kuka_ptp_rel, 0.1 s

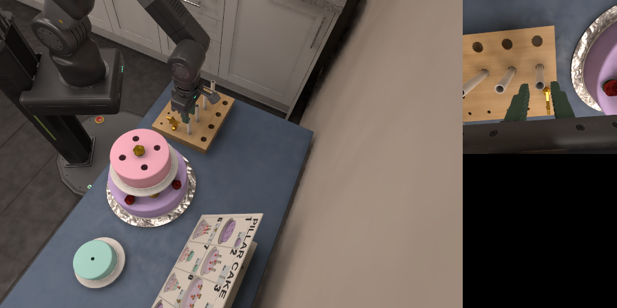R joints 24 34 101 0 45 6, 418 -230 140, 0 0 -100, -50 -87 0, 29. Torso joints 432. Base. Camera 427 -753 869, 14 46 -88, 99 -9 11

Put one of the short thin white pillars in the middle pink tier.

PTP_REL {A1 -0.12, A2 1.28, A3 0.35, A4 0.00, A5 -1.64, A6 0.12}
